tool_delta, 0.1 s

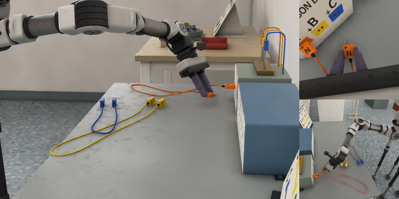R 180 406 1476, 43 82 -37, -65 0 -76, 24. Camera 452, 0 28 96, 100 2 0

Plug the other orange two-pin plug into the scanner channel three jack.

R533532490504500494476
